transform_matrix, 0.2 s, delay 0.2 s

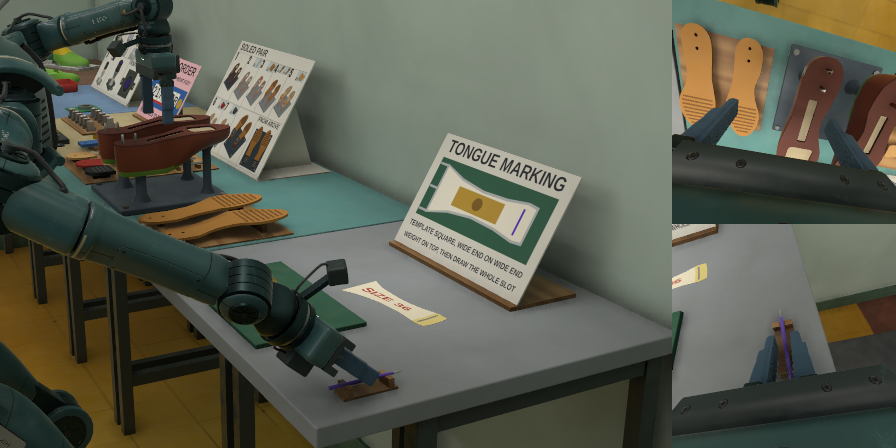R 392 -605 30, 76 0 -65, 0 -100 0, 18. L 427 273 205, 0 0 -100, 0 100 0, 110. Base. Camera -181 -1582 582, 46 84 -30, 88 -48 1
right matrix: 0.651 -0.001 0.759 0.392 0.003 -1.000 -0.004 -0.605 0.759 0.005 -0.651 0.030; gripper: 0.018
left matrix: -1.000 0.000 0.000 0.427 0.000 1.000 0.000 0.273 0.000 0.000 -1.000 0.205; gripper: 0.110
base: 0.000 0.000 0.000

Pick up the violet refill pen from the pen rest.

right matrix: 0.651 -0.002 0.759 0.391 0.003 -1.000 -0.005 -0.605 0.759 0.005 -0.651 0.018
